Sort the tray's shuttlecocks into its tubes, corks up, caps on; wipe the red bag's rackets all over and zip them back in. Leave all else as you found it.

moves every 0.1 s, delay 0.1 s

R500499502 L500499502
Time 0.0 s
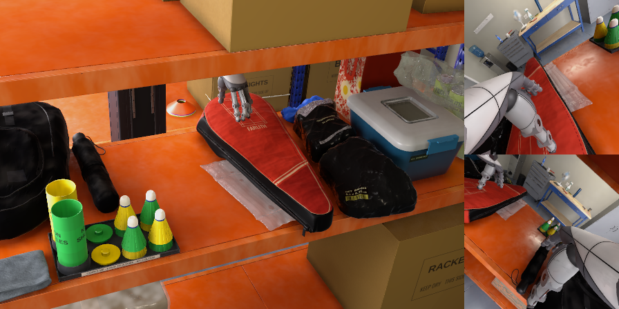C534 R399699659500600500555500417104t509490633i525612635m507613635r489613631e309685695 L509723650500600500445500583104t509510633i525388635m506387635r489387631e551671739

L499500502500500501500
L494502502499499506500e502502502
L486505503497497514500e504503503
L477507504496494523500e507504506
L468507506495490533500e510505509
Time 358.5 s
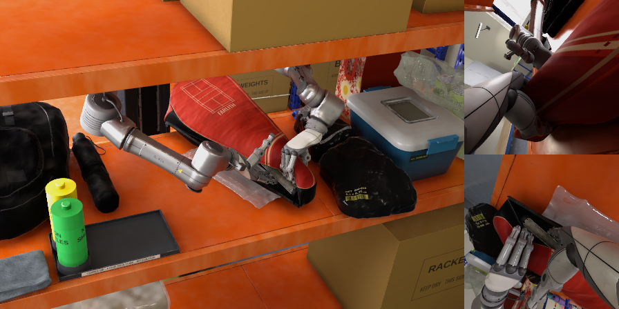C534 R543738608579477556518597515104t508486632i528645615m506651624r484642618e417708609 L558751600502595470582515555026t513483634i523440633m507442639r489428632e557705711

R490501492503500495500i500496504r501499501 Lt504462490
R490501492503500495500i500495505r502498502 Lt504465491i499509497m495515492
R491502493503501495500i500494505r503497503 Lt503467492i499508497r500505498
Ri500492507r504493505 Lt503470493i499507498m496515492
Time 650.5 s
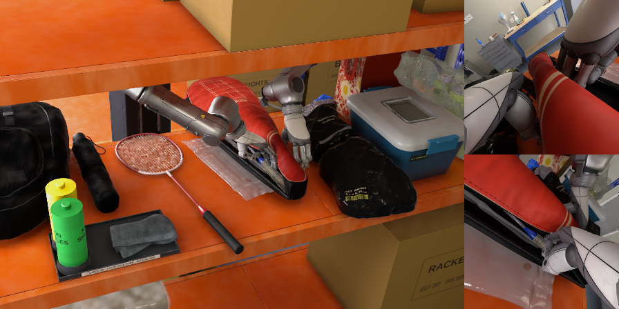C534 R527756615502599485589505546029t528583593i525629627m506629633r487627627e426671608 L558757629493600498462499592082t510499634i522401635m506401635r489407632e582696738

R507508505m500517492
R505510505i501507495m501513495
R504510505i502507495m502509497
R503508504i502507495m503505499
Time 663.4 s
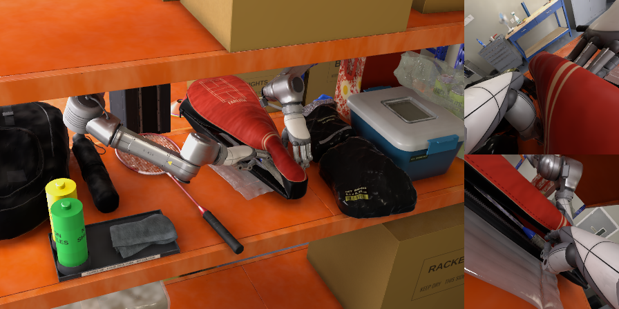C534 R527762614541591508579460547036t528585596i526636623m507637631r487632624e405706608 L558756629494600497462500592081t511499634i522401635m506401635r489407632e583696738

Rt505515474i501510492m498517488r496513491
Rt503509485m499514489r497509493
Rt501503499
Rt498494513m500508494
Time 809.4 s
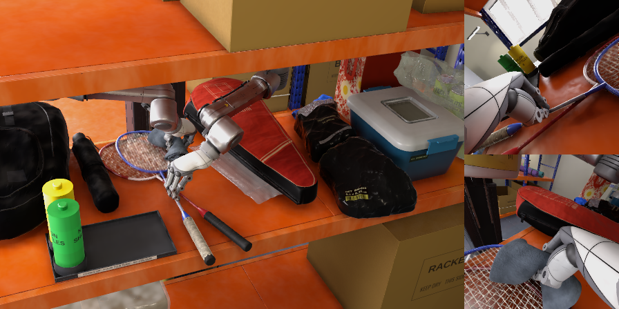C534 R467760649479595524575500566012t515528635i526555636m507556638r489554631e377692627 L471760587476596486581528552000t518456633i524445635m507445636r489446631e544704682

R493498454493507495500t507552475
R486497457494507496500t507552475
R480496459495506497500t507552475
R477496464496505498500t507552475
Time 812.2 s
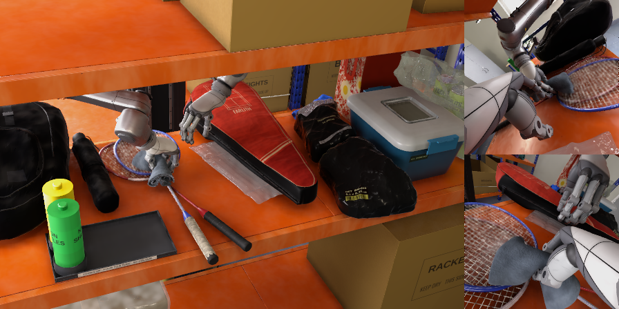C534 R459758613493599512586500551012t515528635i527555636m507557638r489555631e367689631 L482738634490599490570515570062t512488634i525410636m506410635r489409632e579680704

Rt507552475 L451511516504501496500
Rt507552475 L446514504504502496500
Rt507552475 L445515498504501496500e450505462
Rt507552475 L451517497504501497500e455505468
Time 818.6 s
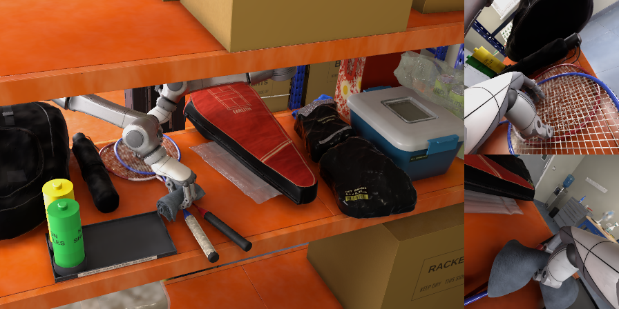C534 R479758573510599495590489458011t515528635i526555636m506556638r489554631e375692628 L445760643500600499572501570063t512489634i525410635m506409635r489409632e548695683

R521499461496512494500t507552475 Lt501480497i499511499m500507499
R521501461495511493500t507552475 Lt501487499i500506500m500505500
R520502461494511492500t507552476 Lt499497500i500501500m500501500
R520502461493511492500t507552476 Lt498506501i500498500m500498500
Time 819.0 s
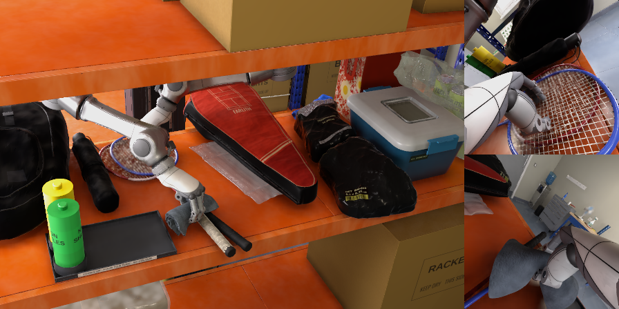C534 R488757556517598489582479446011t515528635i526555636m506557638r489554631e385698625 L445760643500600500571500570040t515473633i524418635m506415634r489409632e548696683

R520500462493510492500t507551476 Lt498509501i500496501m500496501
R521499463493510492500t507551476e537517501 Lt498509501i500495501
R520500463493510493500t507551475e542515502 Li500495501
R519500464494509493500t507551476r500493497e545516505 Lt499505500i500495500
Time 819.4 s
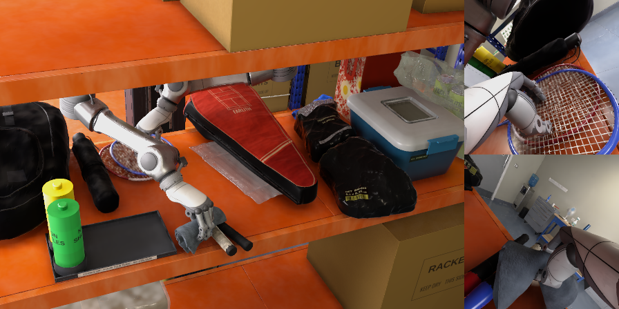C534 R496757539525594478572467439011t515529635i526555636m506557638r489554632e398705625 L445760643499600500572501570049t513481634i524417635m506414635r489409632e549696683

R514501472495508494500t507551476e539516506 Lt499504500i500495500m500497501
Rt507551476e522511504 Li500495500
R497499504499501500500t507551475 Lt499503500
R489499521502497503500t507551475
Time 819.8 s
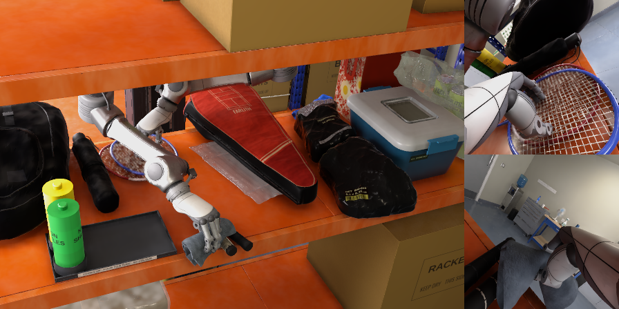C534 R500757530528592472565460436011t515529635i526555636m506557638r488554632e411708625 L445760643499600500572501570054t513484634i524414635m506414635r489409632e549696683

R483499533504494505500t507551475 Li500497500
R480499538505493506500t507551475
R480500540505493507500t507551476
R481500540506492507500t507551476
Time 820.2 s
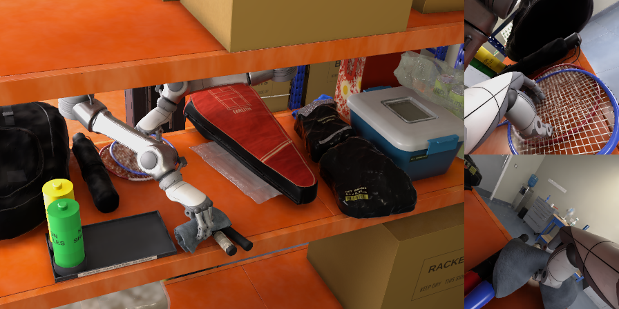C534 R493757544524595479574468440011t515528635i526555636m506556638r488553631e397705625 L445760643499600499572501570055t513486634i524414635m506414634r489409632e549696683

R482500538506492507500t507551476
R484500533505493507500t507552476
R490501521504495505500t507552475
R501501500502499501500t507552475
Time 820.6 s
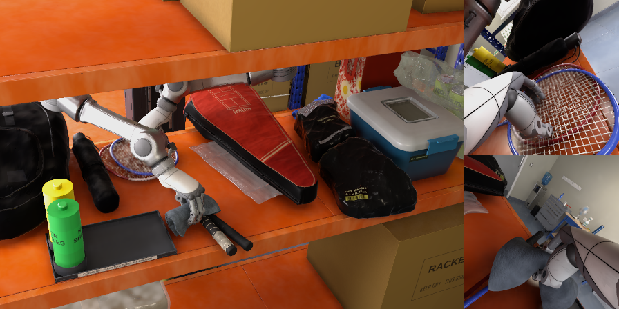C534 R486757558517598487581479446011t515528635i526555636m506556638r488552631e385699626 L445760643499600499572501570056t513486634i524413635m506414634r489409632e549696683

R512501482499502497500t507552475
R518500470496505496500t507552475
R516499472496505496500t507552475
R509499485t507552475
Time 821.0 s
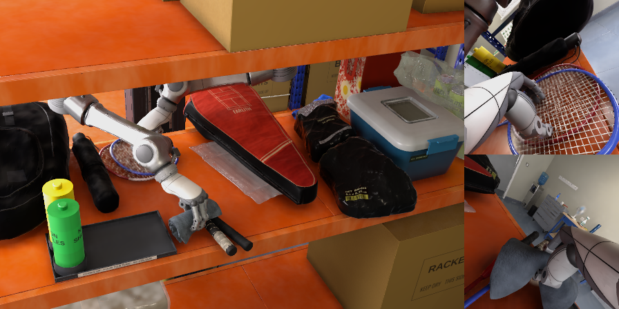C534 R491757549520597484578475443011t515528635i526555636m506556638r488552631e390701625 L445760643499600499572501570056t513486634i524413635m506414634r489409632e549696683

Rt507552475
Rt507552476
Rt507552476
Rt507552475
Rt507552475
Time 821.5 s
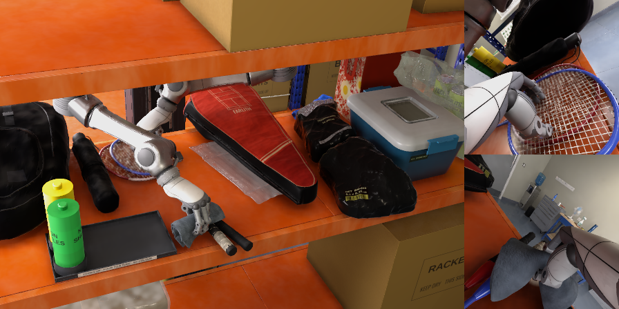C534 R492757547521596483577473442011t515528635i526555636m506556638r488553631e394702625 L445760643499600499572501570056t513486634i524413635m506414634r489409632e549696683

Rt507551476
Rt507551476
Rt507552476
R506499491499502498500t507552476
R513499476497504496500t507552475
R519500466495506494500t507551476
R521500464495508494500t507551476
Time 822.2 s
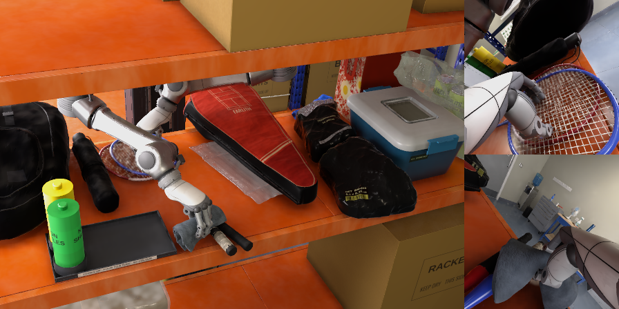C534 R494757542523595481575470441011t515528635i526555636m506556638r488553631e399703624 L445760643500600499572501570056t513486634i524413635m506414634r489409632e549696683

R520499465495508494500t507551476r501493497
R518498466495507494500t507551475
R511498478496505496500t507551475
R503497496t507551475
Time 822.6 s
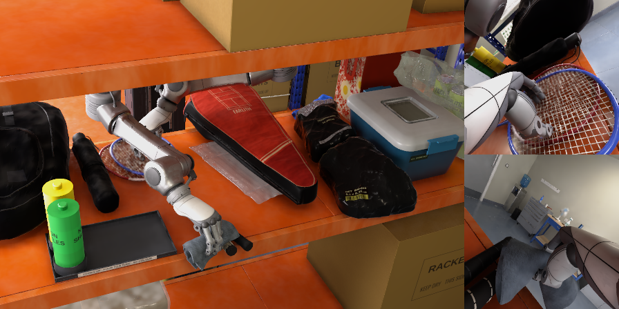C534 R502757526528592474567461436011t515529635i526555636m506557638r489554632e420706626 L445760643499600499572501570056t513486634i524413635m506414634r489409632e549696683

R493498514500500501500t507551475e477497494
R485499529502497503500t507551475
R481500538504495504500t507551475
R480500542505494505500t507551475
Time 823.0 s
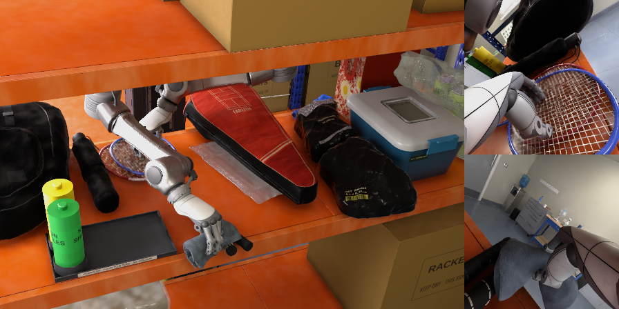C534 R500757529527593474568462437011t515529635i526555636m506557638r489554632e413704625 L445760643499600499572501570057t513486634i524413635m506414634r489409632e549696683

R482499539504494505500t507551475
R484499534504495504500t507551476
R486495523504497503500t507551476
R487489509503501502500t507551476
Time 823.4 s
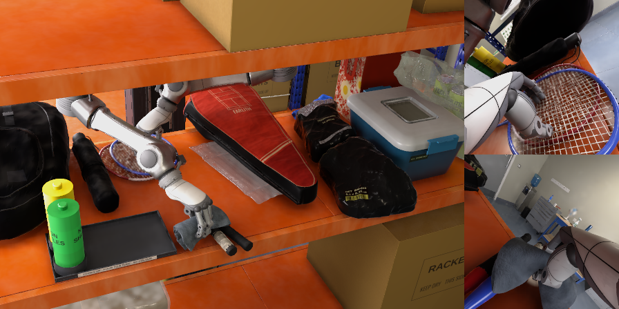C534 R493757545523595480575470441011t515529635i526555636m506556638r489553631e394702625 L445760643499600499572501570057t513486634i524413635m506414634r489409632e549696683

R483477498502505502500t507551476
R476465491502508502500t507551476e489475498
R475464489502508502500t507552476
R480471492502507502500t507552476
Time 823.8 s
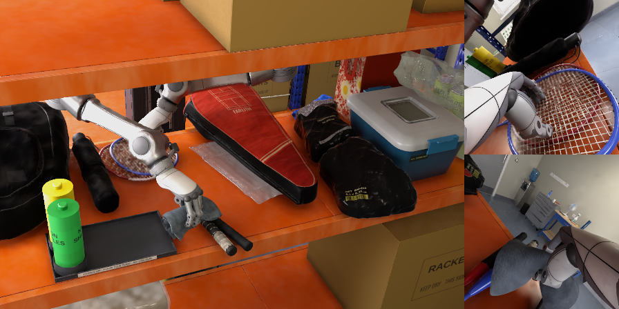C534 R485748545519596482572474436011t515528635i526555636m506556638r489552631e387695625 L445760643499600499572501570057t513486634i524413635m506414634r489409632e549696683

R489482495t507552475
R496492498t507552475
Rt507552475
R500499501500502500500t507552475
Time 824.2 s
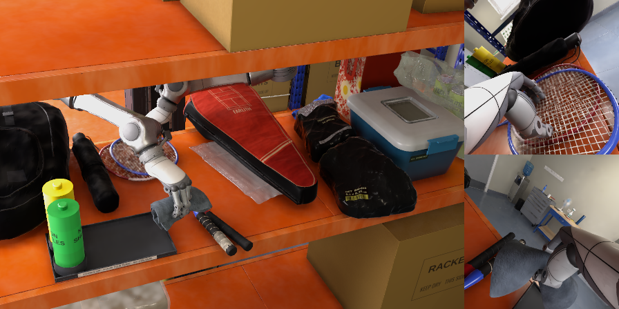C534 R479740543517597483569476431012t515528635i526555636m506556638r489553631e385690625 L445760643499600499572501570057t513486634i524413635m506414634r489409632e549696683

Rt507552475
Rt507552475
Rt507552475
Rt507552475
R507503505t507552475
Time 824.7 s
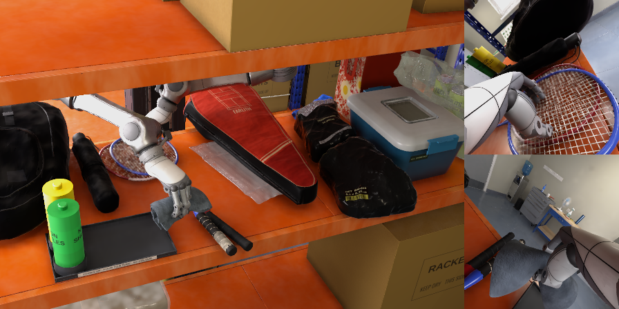C534 R479740543517597483568476431012t515528635i526555636m506556638r489553631e384690625 L445760643499600499572501570057t513486634i524413635m506414634r489409632e549696683

R518508510499501499500t507552475
R528512515498500498500t507552475
R533514517497500497500t507552475
R535515518497500497500t507552475
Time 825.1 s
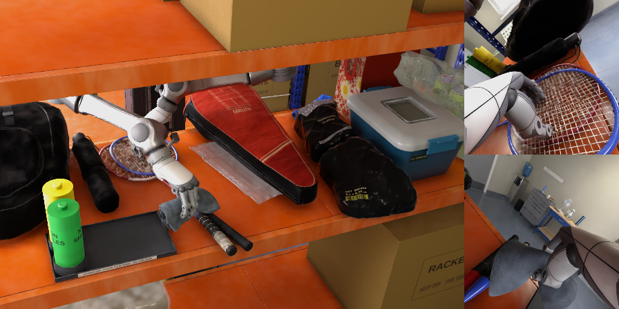C534 R486743546518597481568474432011t515528635i526555636m506556638r489553632e388694625 L445760643499600499572501570057t513486634i524413635m506414634r489409632e549696683

R535515518497500497500t507552475
R528518513497500497500t507552476
R517523506498501497500t507552476
R511522496498501497500t507551475
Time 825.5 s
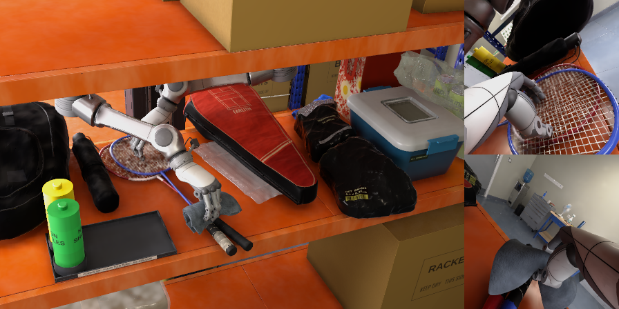C534 R500750552522595478568469434011t515528635i526555636m506557638r489553632e395704625 L445760643499600499572501570057t513486634i524413635m506414634r489409632e549696683

R511515487498501497500t507551475
R515510478497501497500t507551475
R520510469496501495500t507551476
R523509464495501494500t507551476
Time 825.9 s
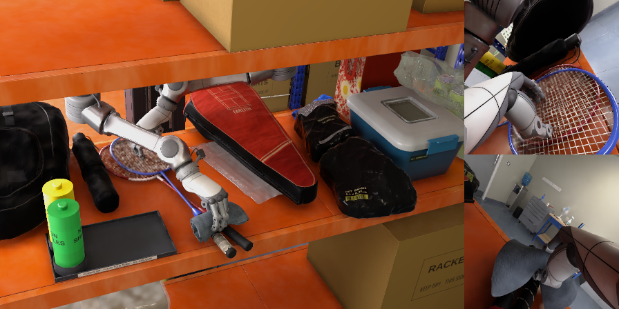C534 R505755547525593475567464435011t515529635i526555636m506557638r489553632e403709626 L445760643500600499571501570058t512487634i524412635m506413635r489409632e549696683

R522509463495501495500t507550475
R518505469495501495500t507550475
R511501480t507550476
R500500497t507550476
